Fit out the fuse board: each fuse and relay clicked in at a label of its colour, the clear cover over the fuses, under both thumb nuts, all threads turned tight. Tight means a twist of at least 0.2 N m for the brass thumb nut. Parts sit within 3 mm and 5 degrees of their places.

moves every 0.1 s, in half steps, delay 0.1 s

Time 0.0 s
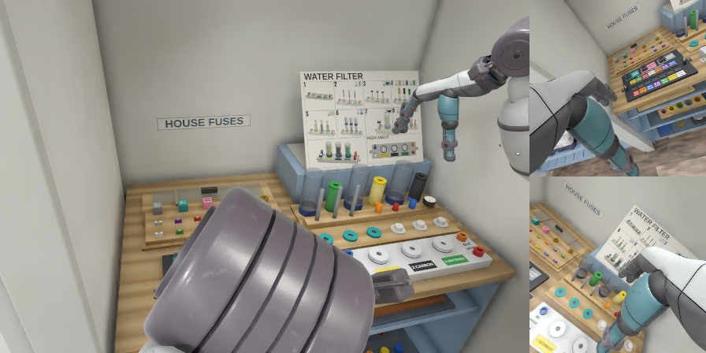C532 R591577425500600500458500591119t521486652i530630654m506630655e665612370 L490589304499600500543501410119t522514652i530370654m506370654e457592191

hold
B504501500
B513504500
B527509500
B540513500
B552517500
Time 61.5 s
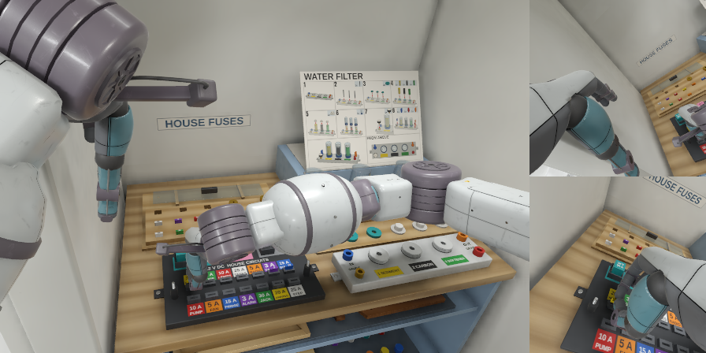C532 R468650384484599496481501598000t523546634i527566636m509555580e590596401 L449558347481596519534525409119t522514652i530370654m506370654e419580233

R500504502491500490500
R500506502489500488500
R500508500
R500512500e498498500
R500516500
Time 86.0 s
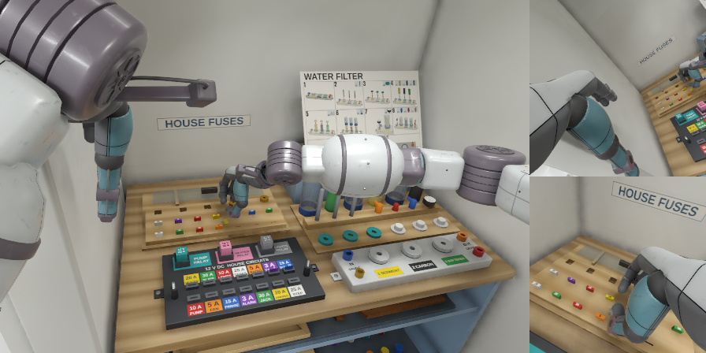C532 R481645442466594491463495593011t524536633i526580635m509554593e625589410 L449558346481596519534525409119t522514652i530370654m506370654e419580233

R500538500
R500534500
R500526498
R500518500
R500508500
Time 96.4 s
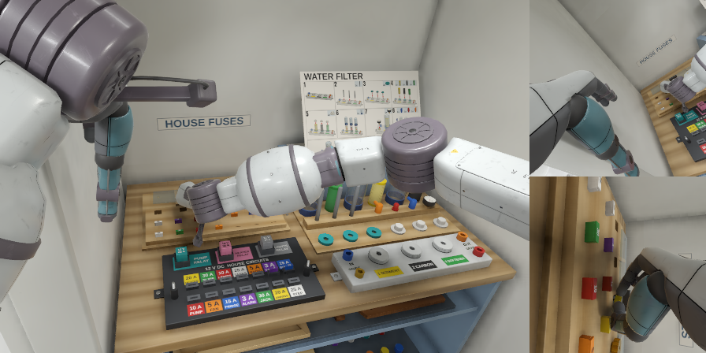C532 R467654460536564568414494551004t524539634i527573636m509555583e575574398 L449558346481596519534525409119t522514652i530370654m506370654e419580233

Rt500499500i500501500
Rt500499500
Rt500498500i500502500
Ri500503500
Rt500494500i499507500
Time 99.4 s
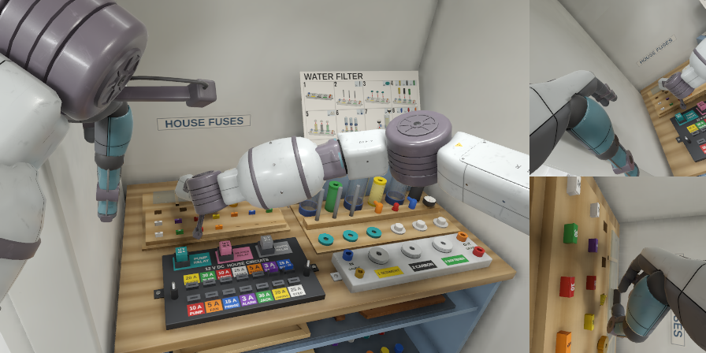C532 R467648460536564568414494551012t524535633i526581635m509554593e577571399 L449558347481596519534525409119t522514652i530370654m506370654e419580233

R500488500i500498500e502488501
R500478500i500499500e500478502
R500470500t500502499i500497499m500500498
R500476498t500501500i500499500m499500500
R500482500496506501500t500501499i500498499m500500499
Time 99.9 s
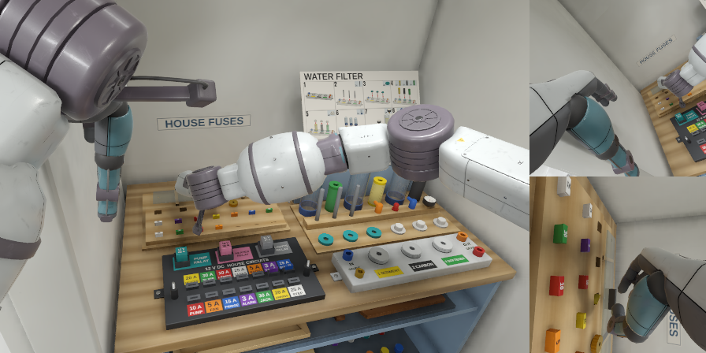C532 R467645460535564568414494551011t524536633i526580635m509554593e577568400 L449558347481596519534525409119t522514652i530370654m506370654e419580233

R499492502493512504500t500500501i500501500m500500501
R499496502489516507500
R499498502489520507500
R499494504488522509500
R499494502488524509500
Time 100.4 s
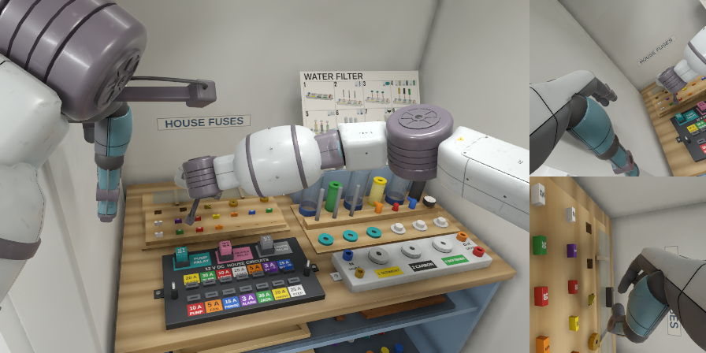C532 R467642460540570560420494560010t524536634i526580635m509554593e575568399 L449558347481596519534525409119t522514652i530370654m506370654e419580233

R499494504488524511500
R499494502489526513500
R499494504487528513500
R501494504487530515500e485522489
R501494504489530515500
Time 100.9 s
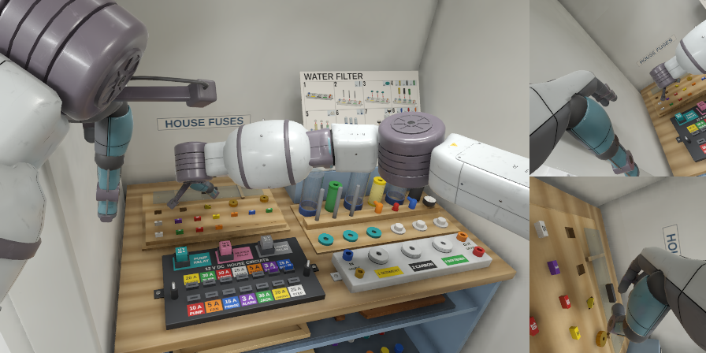C532 R467641460543580542436495577010t524536634i526580635m509554593e570571396 L449558347481596519534525409119t522514652i530370654m506370654e419580233

R502494501490530517500e488506491
R500492500490530519500
R502492501490532519500
R504498499492532520500
R504496499492532520500
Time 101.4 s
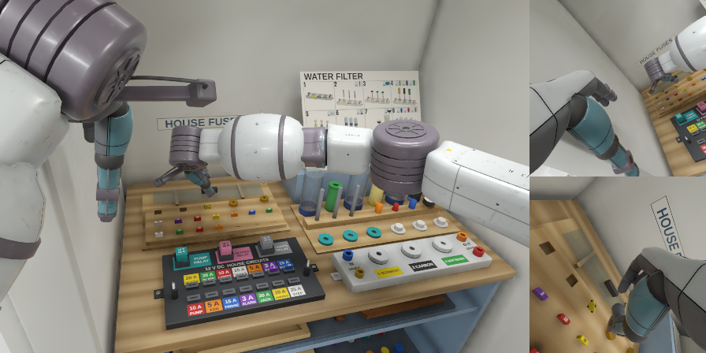C532 R467640460539590522460495592010t524536634i526580635m509554593e567574393 L449558346481596519534525409119t522514652i530370654m506370654e419580233

R504500499495534522500
R504500499495534522500
R502504500497532521500e498504499
R504502501497532521500
R504502499499532521500
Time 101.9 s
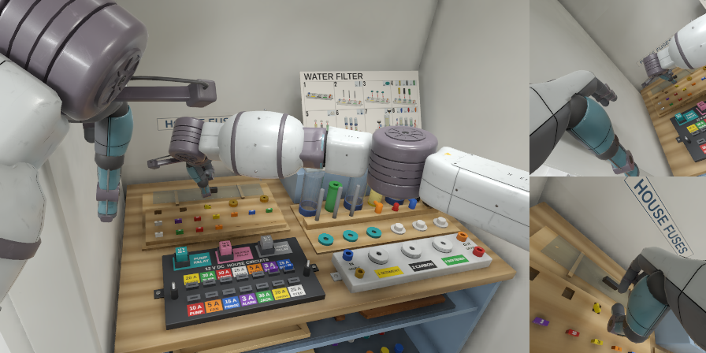C532 R467640459525597508489495599010t524536634i526580635m509554593e567576393 L449558347481596519534525409119t522514652i530370654m506370654e419580233

R504504499501532520500
R504504499503530520500
R502504501503528520500
R504504499502528518500
R504504499504528518500
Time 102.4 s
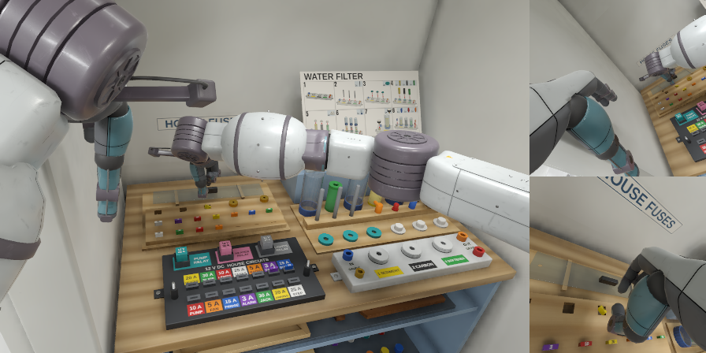C532 R467641459508600504517495598010t524536634i526580635m509554593e568578394 L449558347481596519534525409119t522514652i530370654m506370654e419580233

R504502499504526516500e505504503
R504502499506524515500
R502500500505522513500
R501504498505520511500
R500502498505518511500
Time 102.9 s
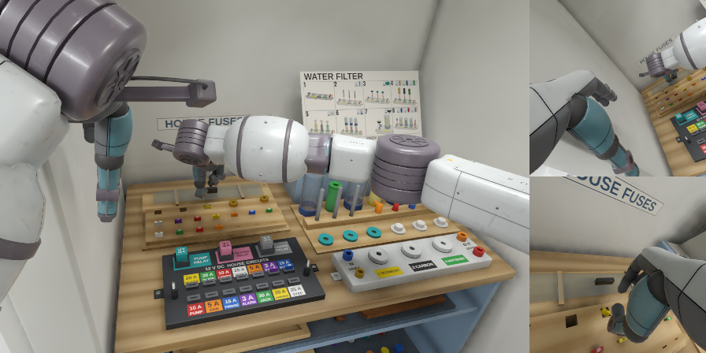C532 R468642459495600508540495592010t524536634i526580635m509554593e570580395 L449558347481596519534525409119t522514652i530370654m506370654e419580233

R500504498504516509500
R500508500503510505500
R500518500
R500528500
R500536500
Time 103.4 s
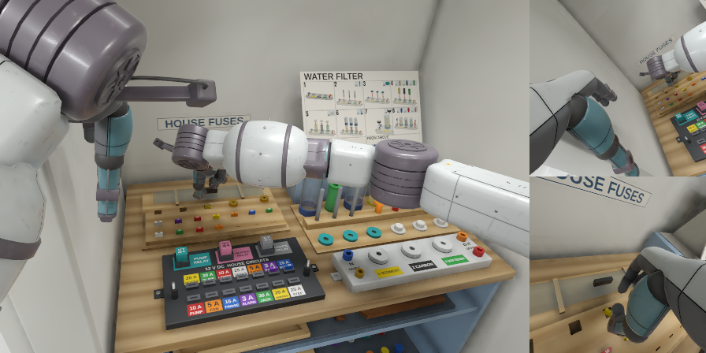C532 R468644459489599512550495586010t524536634i526580635m509554593e570583394 L449558346481596519534525409119t522514652i530370654m506370654e419580233

R500538500
R500534500e499510494
R502526500
R500516500
hold
